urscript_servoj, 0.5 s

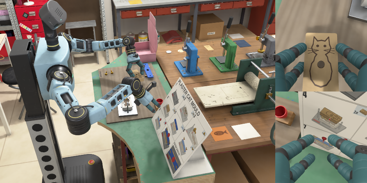R joints 68 78 -66 121 -107 62 -65, 519 -275 1008, 54 20 -82, 34 -94 0, 21, tips 19 -18 131, 19 18 131, -19 18 131, -19 -19 131. L joints 39 47 -33 96 -95 82 -138, 517 185 932, 12 -56 -82, -98 -22 0, 45, tips 19 31 131, 19 -31 131, -19 -35 131, -19 34 132. Torso joints 699. Base. Camera 237 -1409 1903, 14 81 -57, 98 -19 -2
servoj([1.1891, 1.3607, -1.1525, 2.1048, -1.8594, 1.0811, -1.1407]) # right
rq_move(208) # right
set_thumb([0.019, -0.018, 0.131]) # right
set_index([0.019, 0.018, 0.131]) # right
set_middle([-0.019, 0.018, 0.131]) # right
set_ring([-0.019, -0.019, 0.131]) # right
servoj([0.6797, 0.8173, -0.5826, 1.6715, -1.6648, 1.4295, -2.4113]) # left
rq_move(153) # left
set_thumb([0.019, 0.031, 0.131]) # left
set_index([0.019, -0.031, 0.131]) # left
set_middle([-0.019, -0.035, 0.131]) # left
set_ring([-0.019, 0.034, 0.132]) # left
set_torso([0.699])
set_base([0.000, 0.000, 0.0000])

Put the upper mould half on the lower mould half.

set_thumb([0.019, -0.018, 0.130]) # right
set_index([0.019, 0.019, 0.130]) # right
servoj([0.8341, 0.6397, -0.6998, 1.9041, -1.7099, 1.5254, -2.1013]) # left
rq_move(151) # left
set_index([0.019, -0.031, 0.132]) # left
set_middle([-0.019, -0.012, 0.126]) # left
set_ring([-0.019, 0.012, 0.126]) # left
